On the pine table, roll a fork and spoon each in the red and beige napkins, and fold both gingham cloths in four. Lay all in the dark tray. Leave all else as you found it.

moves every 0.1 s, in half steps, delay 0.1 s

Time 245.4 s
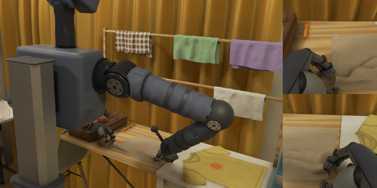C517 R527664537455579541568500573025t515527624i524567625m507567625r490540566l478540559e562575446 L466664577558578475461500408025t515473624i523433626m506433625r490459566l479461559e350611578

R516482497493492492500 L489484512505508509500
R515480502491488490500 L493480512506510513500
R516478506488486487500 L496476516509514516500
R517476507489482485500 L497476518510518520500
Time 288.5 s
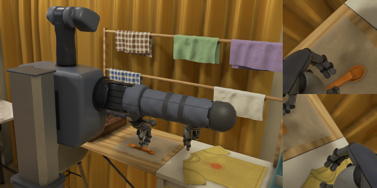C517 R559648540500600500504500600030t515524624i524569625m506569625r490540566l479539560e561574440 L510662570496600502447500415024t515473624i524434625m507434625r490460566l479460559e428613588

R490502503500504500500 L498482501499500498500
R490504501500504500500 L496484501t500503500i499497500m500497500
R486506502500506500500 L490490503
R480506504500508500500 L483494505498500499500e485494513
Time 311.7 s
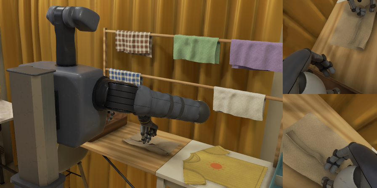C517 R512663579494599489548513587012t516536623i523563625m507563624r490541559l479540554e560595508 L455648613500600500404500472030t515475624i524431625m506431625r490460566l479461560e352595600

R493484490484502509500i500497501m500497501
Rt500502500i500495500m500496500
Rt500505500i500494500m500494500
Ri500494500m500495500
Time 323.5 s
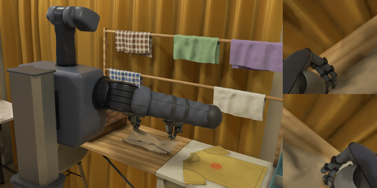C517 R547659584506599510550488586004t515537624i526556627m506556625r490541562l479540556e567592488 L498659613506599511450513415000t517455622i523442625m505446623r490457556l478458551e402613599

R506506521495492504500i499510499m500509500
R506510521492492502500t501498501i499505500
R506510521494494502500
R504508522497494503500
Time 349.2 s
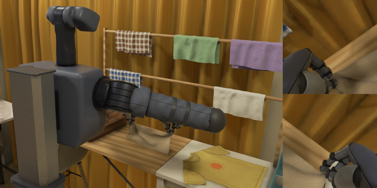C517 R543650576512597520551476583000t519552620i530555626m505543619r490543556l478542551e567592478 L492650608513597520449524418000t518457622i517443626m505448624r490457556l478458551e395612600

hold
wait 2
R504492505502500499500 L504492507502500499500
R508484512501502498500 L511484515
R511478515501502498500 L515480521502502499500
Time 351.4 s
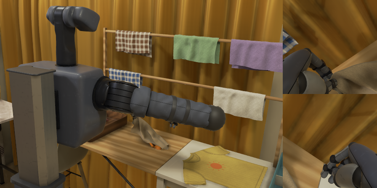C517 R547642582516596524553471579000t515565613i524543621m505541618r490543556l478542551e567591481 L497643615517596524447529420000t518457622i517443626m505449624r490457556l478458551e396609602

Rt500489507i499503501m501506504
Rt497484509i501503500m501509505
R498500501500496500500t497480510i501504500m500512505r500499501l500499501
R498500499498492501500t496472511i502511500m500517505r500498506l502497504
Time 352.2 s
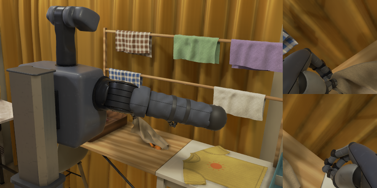C517 R545642581512596524544473586000t515548622i527559622m504559622r490540564l479540556e568590479 L497643615517596524447529420000t518457622i517443626m505449624r490457556l478458551e396609602

R488506495494468502500t499490501i500503501r500500502l500500502
R488508493492466502500i499501501e504476486
R488508495492464502500t501498499i498500501m501500500l500500502e503476491
R488506495494466502500i498500501m501499500
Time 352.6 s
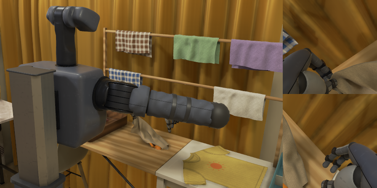C517 R543644580505598521521478595021t512529626i528565624m505566625r490540566l478540558e569586475 L497643615517596524447529420000t518457622i517443626m505448624r490457556l478458551e396609602

R486506496494468502500t502500499i498500501
R489508497494470502500i498500501
R487508498494470500500 L500500500
R485508498496470499500i499499500
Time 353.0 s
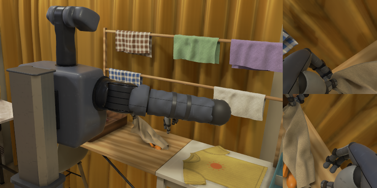C517 R540646579499599517497483599021t514529625i525565625m506565625r490540566l478539559e569583474 L497643615517596524447529420000t518457622i517443626m505449624r490457556l478458551e396609602

R485510498496470499500
R483512499494470500500t501500499i499499500
R483514499494468500500
R481514499495466497500
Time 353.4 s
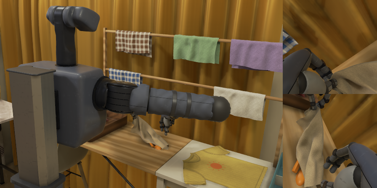C517 R536648579496599512475487596020t514529625i524564625m506565625r490540566l478539559e569581477 L497643615517596524447529420000t518457622i517443626m505449624r490457556l478458551e396609602

R481514499495466497500
R481514499495466497500
R479514500495468497500
R481514499495470497500e497504526
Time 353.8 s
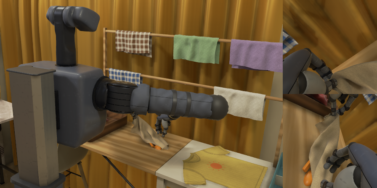C517 R532652578496600508451491586020t515529624i524564625m506565625r490540566l478539559e569581482 L497643615517596524447529420000t518457622i517443626m505449624r490457556l478458551e396609602

R484512501495472497500
R485510500497476497500
R485510500498478499500
R489510499498482499500
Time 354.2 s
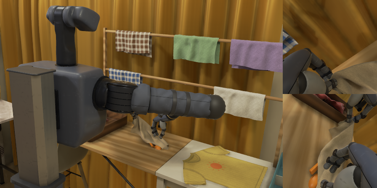C517 R528654578497600504434495575020t515529624i524564625m506565625r490540566l478539559e568583487 L497643615517596524447529420000t518457622i517443626m505448624r490457556l478458551e396609602

R492506500498488499500
R496504499499494498500
R498502499500496500500
hold
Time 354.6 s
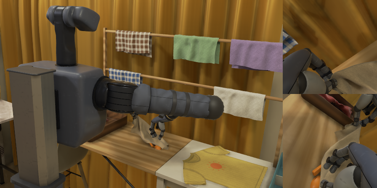C517 R527656578498600502428497569020t515529624i524564625m506565625r490540566l478539559e568584490 L497643615517596524447529420000t518457622i517443626m505448624r490457556l478458551e396609602

hold
R498502501499496498500t500502500i500498500m501497500
R496506501499490498500t500503500i499500500m501499500r500500499
R496512501499482498500t501509498i499497499m500496499r500500498l501500498
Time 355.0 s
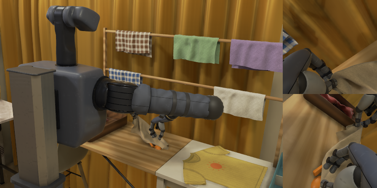C517 R527656578498600502426497567019t515530624i524563625m506564625r490540566l478539559e568585490 L497643615517596524447529420000t518457622i517443626m505448624r490457556l478458551e396609602

R496516501498474499500t500502500i500499500m500499500r500500499l501500500
R494520502498470499500t501508497i500496499m500495498r500500499l501500499
R494522502499472498500t500498501i501502501m500501501r500500501l500500501
R496520501499474498500t500506498i500498499m500497499r500500499l500500499
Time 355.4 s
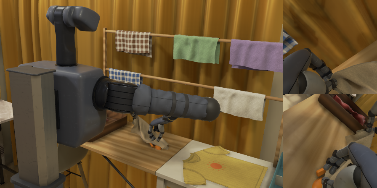C517 R525660579499600500414499551009t516536623i523561624m506560624r490540565l479539559e566588495 L497643615516596524447529420000t518457622i517443626m505448624r490457556l478458551e396609602

R496518501499478498500t499495502i500501501m500502501r500500501l500500501e492506523
R498520501499484498500t500503500i500498500m500498500r499500500l500499500
R500518500500488500500t500495502i500501501m500502501r500500501l500500501
R498520499500490500500
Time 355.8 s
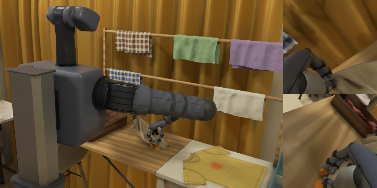C517 R525664579500600500407500538010t515536623i523561625m506560625r490540565l479539559e564590500 L497643615517596524447529420000t518457622i517443626m505448624r490457556l478458551e396609602

R500518500500492500500t500496501
R500514500500494500500
R498510501
hold
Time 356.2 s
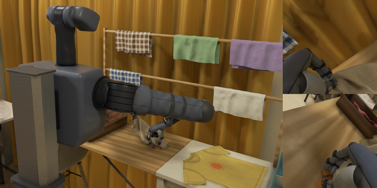C517 R525668579499600500405499532014t515532624i523562625m506561625r490540566l479539559e563592502 L497643615517596524447529420000t518457622i517443626m505449624r490457556l478458551e396609602

R502504499499500498500
hold
Rm500502502
hold
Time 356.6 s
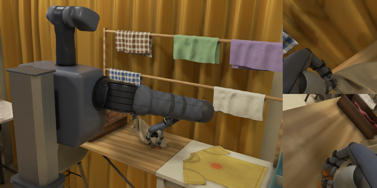C517 R525668579500600500405500532014t515532625i523562625m506560624r490540566l479539559e563593502 L497643615517596524447529421000t518457622i517443626m505449624r490457556l478458551e396609602

Rm500503502
hold
Rm500504502 L500500500
R501506498 L497500497499504502500
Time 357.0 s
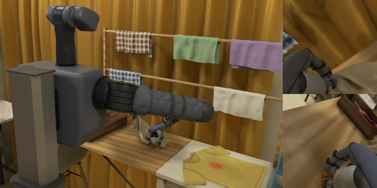C517 R525668579500600501405500532014t515532625i523562625m506560625r490540566l479539559e563593502 L497643615517596524447529421000t518457622i517443626m505449624r490457556l478458551e396609602

R501508496m500504502 L493500492497508503500
R498508492m501505503 L490500488497508503500e485490507
R497508489 L487500485497506503500
R493508483 L486500481496506501500
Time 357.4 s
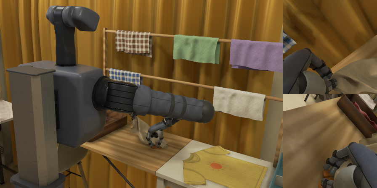C517 R524668578500600501405500532014t515532625i523562625m506560624r490540566l479539559e563593501 L495643613516596522442527423000t518457622i517443626m505449624r490457556l478458551e395608603

R491508478m501506503 L483502478496504501500
R488508474 L482502474497504503500
R488508474m500507503 L482502474497504503500
R488508474 L482504476497504503500
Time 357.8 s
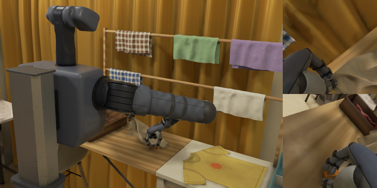C517 R522668574500600501405500532014t515532625i523562625m506560625r490540566l479539559e564592498 L491643607515597519439524424000t518457622i517443626m505449624r490457556l478458551e391608603

R490508474m500507503 L482504476497504503500
R490508474 L480502477497506503500
R488508474e505494490 L480502475497506503500e484496503
R488508474m501506503 L479504473497506503500e486496502
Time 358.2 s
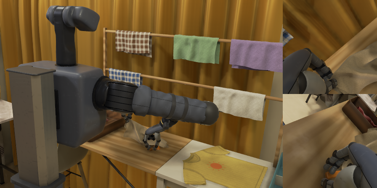C517 R520668570500600501405500532015t515532625i523562625m506562625r490540566l479539559e565592495 L487644602514598516436521426000t518457622i517443626m505449624r490457556l478458551e388609602

R488508474 L479504473497506503500e485500500
R488510474 L482504474497504503500e487500500
R491510478 L485502477497504503500
R494510481 L489502485
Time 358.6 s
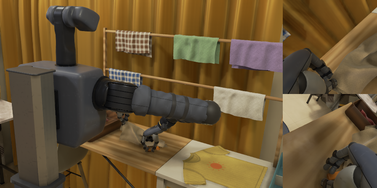C517 R517668565500600501405500532015t515532625i523562625m506562625r490540566l479539559e566590492 L483645596512598513433518428000t518457622i517443626m505449624r490457556l478458551e385608603

R496510487 L493502492498502501500
Rm501502502
Rm500496498
Rm499495498
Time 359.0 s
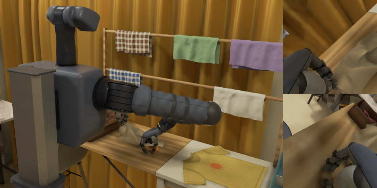C517 R517669563500600500405500532017t515532625i523562625m507567628r490540566l479539559e566590490 L481645594512599512432517429000t518457622i517443626m505449624r490457556l478458551e384608602

Rm499496498
hold
Rt500499500
R500496500t500492500i500507500m500507499 L501500504
R502494499 L503500511500502500500
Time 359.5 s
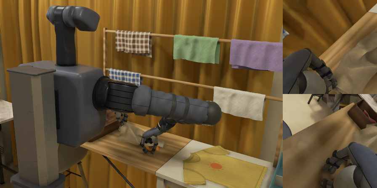C517 R517669563500600500405500532015t515532625i523562625m506562626r490540566l479539559e566590491 L481645594512599512432517429000t518457622i517443626m505449624r490457556l478458551e384608603

R503488497500502500500 L505498524
R503484497500506500500 L508498533500504500500
R505480496500506500500 L512498540500506500500
R505478496500506500500 L514498546500506500500
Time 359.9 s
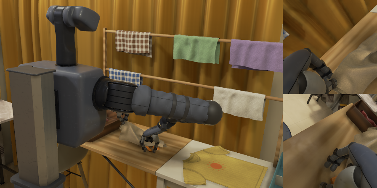C517 R517666563500600500406500534029t515524625i523569625m506569625r490540566l479539559e567589489 L483645599512599512431517430000t518457622i517443626m505449624r490457556l478458551e383607603

R505476496500508500500 L510498547502506499500
R505476496500508500500i500501500 L508496546502506499500
R505478496500508500500t500491500i500509500m500509500 L506496542499506498500e492482507
R507482496500510500500t500490500i500510500m500510500 L504496541499506498500
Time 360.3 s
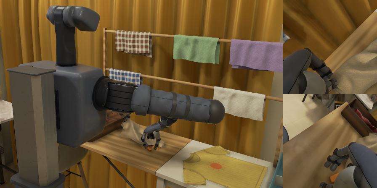C517 R518661562500600500408500539030t515524625i524569625m506569625r490540566l479539559e568587486 L485644609512599512427517433000t518457622i517443626m505449624r490457556l478458551e382604604

R508482498500510500500 L500496542500506500500
R508480500500510500500 L498496542500506500500
R508480500500512500500 L496494543500506500500
R506482500501514502500 L496492543500506500500
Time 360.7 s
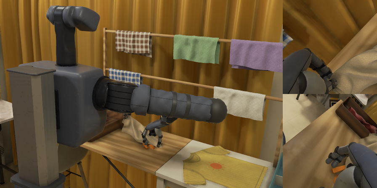C517 R520657561500600500411500546049t515515625i524579625m506579625r490540566l479539559e569585482 L486644618513599511424517437000t518457622i517443626m505449624r490457556l478458551e380601605

R508482500500516500500 L495492539499508498500
R510482499500516500500 L492492536499508498500
R506482500500514500500 L489492533502508499500
R507484502500514500500 L487490525502508499500
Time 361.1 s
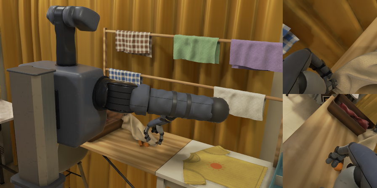C517 R522653561500600500417500556050t515514625i524579625m506579625r490540566l479539559e569583479 L484642627514599510421517441000t518457622i517443626m505449624r490457556l478458551e377598606

R507486504500516500500t500491500i500509500m500509500 L484486517500508500500
R507486504500516500500t500490500i500510500m500510500 L481480512500508500500
R507486504500516500500e502488491 L480472508498510501500
R507486504500516500500e502486493 L477464507499510502500e478468504
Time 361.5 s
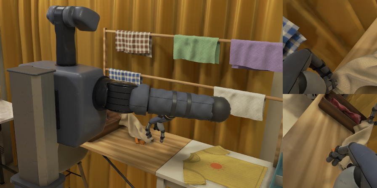C517 R524650562500600500425500566062t515508625i524586626m506586625r490540566l479539559e569581476 L481639632515598510417517446000t518457622i517443626m505449624r490457556l478458551e373595606

R507486504500516500500 L478456504499510502500e478462504
R507488504500518500500 L480452502499510502500e480470502
R506490507500518500500 L483452499499508502500e484476501
R506492507500518500500t500499500i500501500m500501500 L486454496499508502500e488474502
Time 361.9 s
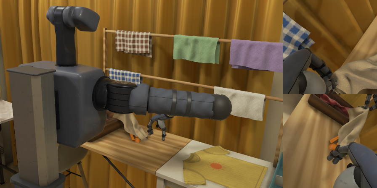C517 R526647563500600500434500575069t515504625i524589625m506589625r490540566l479539559e569579475 L476630633514599508413516453000t518457622i517443626m505449624r490457556l478458551e369588607

R506494507500518500500t500495500i500505500m500505500 L487456491497508503500
R505496509500518500500i500505500 L488454489497508503500
R503496510500520500500i500504500 L489452485499508504500
R503496510500522500500 L488450481499508504500
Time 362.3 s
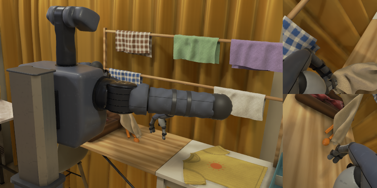C517 R527645565500600500445500584077t515501625i524593625m506593625r490540566l479539559e569578474 L473620631512599505410513458000t518457622i517443626m505449624r490457556l478458551e366583607

R503496510500520500500 L487452479497506503500
R501496510500518500500 L488454481497506503500
R500496508500516500500 L489464485499506504500
R502498506500510500500 L492476488
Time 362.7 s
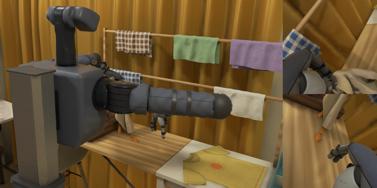C517 R527645567499600500459500591079t515499624i524594625m506594625r490540566l479539559e569578475 L470609626510599504408510462000t518457622i517443626m505449624r490457556l478458551e365578607

R501500504499506498500 L496486493
L498494499498500501500
hold
hold
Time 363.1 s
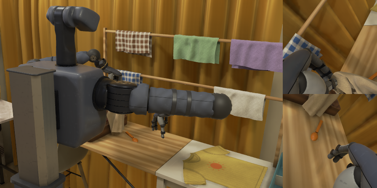C517 R528644568500600500464500593079t515499624i524594625m506594625r490540566l479539559e569578475 L469606625508600503407509464000t518457622i517443626m505449624r490457556l478458551e364576607

hold
hold
hold
hold
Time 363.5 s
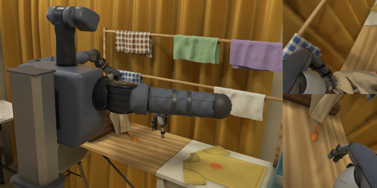C517 R528644568500600500464500593079t515499624i524594625m506594625r490540566l479539559e569578475 L469606625508600503407509464000t518457622i517443626m505449624r490457556l478458551e364576607

hold
hold
hold
hold
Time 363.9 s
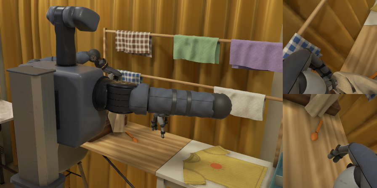C517 R528644568500600500464500593079t515499624i524594625m506594625r490540566l479539559e569578475 L469606625508600503407509464000t518457622i517443626m505449624r490457556l478458551e364576607

hold
hold
hold
hold
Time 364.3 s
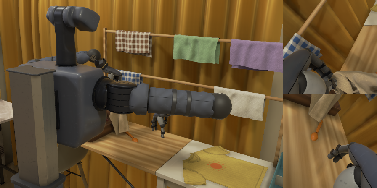C517 R528644568500600500464500593079t515499624i524594625m506594625r490540566l479539559e569578475 L469606625508600503407509464000t518457622i517443626m505449624r490457556l478458551e364576607

hold
hold
hold
hold
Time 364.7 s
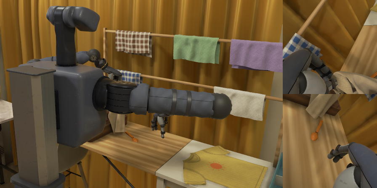C517 R528644568500600500464500593079t515499624i524594625m506594625r490540566l479539559e569578475 L469606625508600503407509464000t518457622i517443626m505449624r490457556l478458551e364576607

hold
hold
hold
hold
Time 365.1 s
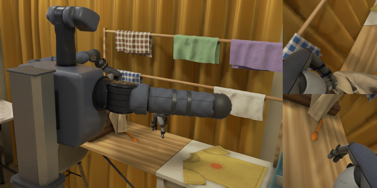C517 R528644568500600500464500593079t515499624i524594625m506594625r490540566l479539559e569578475 L469606625508600503407509464000t518457622i517443626m505449624r490457556l478458551e364576607

hold
hold
hold
hold
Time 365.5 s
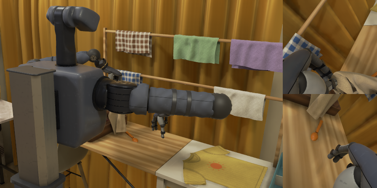C517 R528644568500600500464500593079t515499624i524594625m506594625r490540566l479539559e569578475 L469606625508600503407509464000t518457622i517443626m505449624r490457556l478458551e364576607

hold
hold
hold
hold
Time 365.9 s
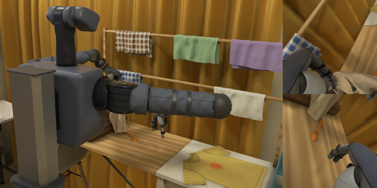C517 R528644568500600500464500593079t515499624i524594625m506594625r490540566l479539559e569578475 L469606625508600503407509464000t518457622i517443626m505449624r490457556l478458551e364576607

hold
hold
R503498497t500504500i500495500m500496500 L498494488
R508498493500502500500 L496488474501500502500
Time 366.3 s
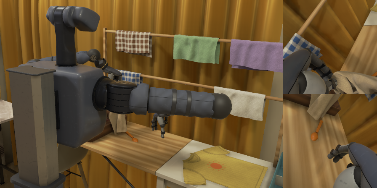C517 R528644568500600500464500593079t515499624i524594625m506594625r490540566l479539559e569578475 L469606625508600503407509464000t518457622i517443626m505449624r490457556l478458551e364576607

R515496489500504500500t500504500 L492482459499500502500
R521496485500506500500t500506500i500498500m500497500 L490480447499500502500
R523494485502506499500t500501500i500499500m500499500 L488482441499500504500e494482500
R524494482500506500500t500506500i500497500m500497500r500500499l500500499 L489488443497500505500e495480497
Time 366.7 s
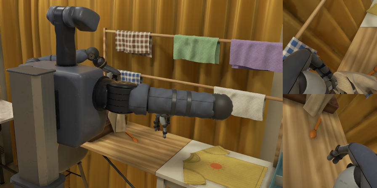C517 R531644566500600500466500594070t515504624i524589625m506590625r490540566l479539559e569577472 L468602616507600503407507464000t518457622i517443626m505449624r490457556l478458551e363575607

R526496482500506500500t500502500i500497500m500497500r499500500l500499500 L486496446497502505500
R527496479500506500500t500505500i500498500 L484502446497502505500
R527496477500504500500t501513500i500494500m500493500r500500498l500500498 L482506449497500505500
R530496474500506500500t500502500i500498500m500498500r500500501l501500500 L483510451497500505500
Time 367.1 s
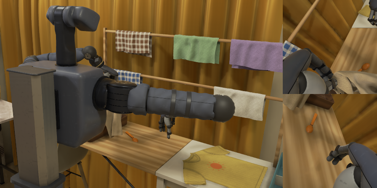C517 R536643562500600500471500596063t515508625i524586625m506586625r490540566l478539559e569577465 L465601604503600501407504464000t518457622i517443626m505449624r490457556l478458551e362572607

R530496474500506500500t500510499i500494500m500494500r500500499l501501499 L489514457499500504500
R528498475500506500500t499499500r500500502l500500502 L498518465499500504500
R528500477500506500500t500502500i500499500m500499500r500500501l500500501 L508524472
R527500477500506500500t500497500i500499500m500499500 L516534478
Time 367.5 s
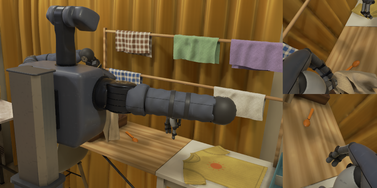C517 R543642556500600500475500597048t515517624i524581625m506581625r490540565l479539559e567576457 L462604594500600500407500464000t518457622i517443626m505449624r490457556l478458551e363572607

R525500478500508500500i500499500 L522544477
R523500478500506500500 L526552475
R521500481498506501500 L528554477
R520500483498506501500t500504500i500496500m500496500 L531554478e535524506
